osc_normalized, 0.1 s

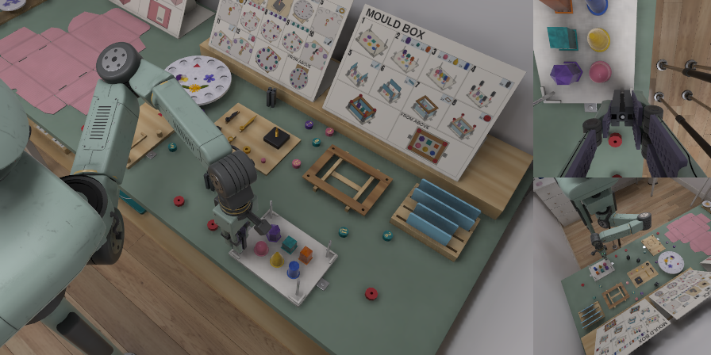R 454 -170 83, 0 1 -100, -100 2 0, 23. Base. Camera 113 -516 987, 46 36 -81, 61 -79 0

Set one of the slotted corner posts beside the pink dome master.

[0.000, 0.000, -0.030, 0.000, 0.000, 0.000, 0.99, 0.000, 0.000, 0.000]
